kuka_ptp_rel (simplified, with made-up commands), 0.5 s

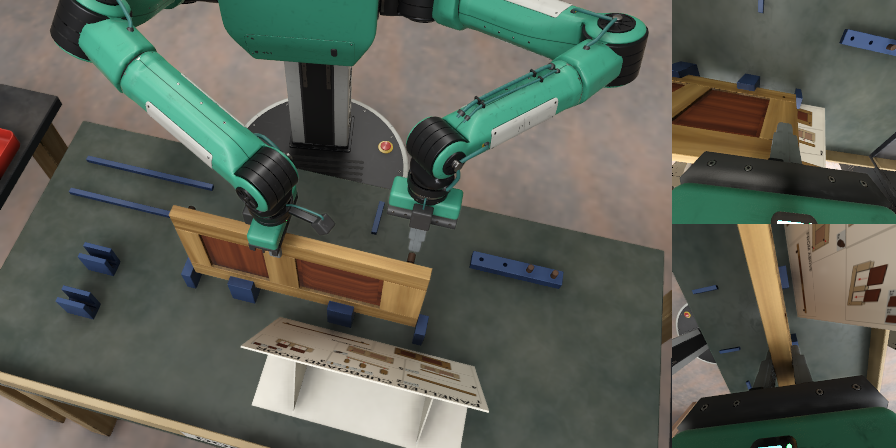R joints 121 5 -118 73 -53 79 -24, 635 32 253, 0 0 -100, 99 -16 0, 21. L joints 116 52 -103 105 95 -81 44, 612 265 257, 28 -4 -96, 15 99 0, 0. Torso joints 505. Base. Camera 1111 188 1244, -47 -6 -88, -11 99 -1

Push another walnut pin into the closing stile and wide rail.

R: GRIP(0.3)
L: PTP_REL {A1 -0.32, A2 -0.69, A3 0.12, A4 -1.13, A5 0.00, A6 0.08, A7 -0.43}
